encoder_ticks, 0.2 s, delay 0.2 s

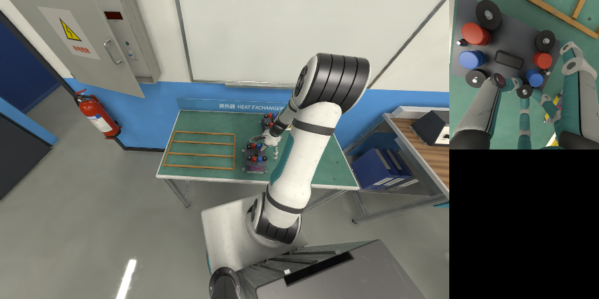R joints 33 25 122 18 31 4, 462 -210 96, 13 11 -99, 61 -80 0, 23, tips 0 -19 146, 91 -29 144, 13 15 147, -10 16 146, -93 -30 144. Torso joints 692. Base. Camera 12 166 828, 56 -16 -82, -27 -96 0
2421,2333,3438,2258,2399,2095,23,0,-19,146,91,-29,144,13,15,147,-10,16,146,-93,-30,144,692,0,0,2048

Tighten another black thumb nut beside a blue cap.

2410,2317,3465,2247,2348,2325,8,0,3,132,90,-29,145,-3,-2,133,0,-2,134,-91,-30,144,693,0,0,2048
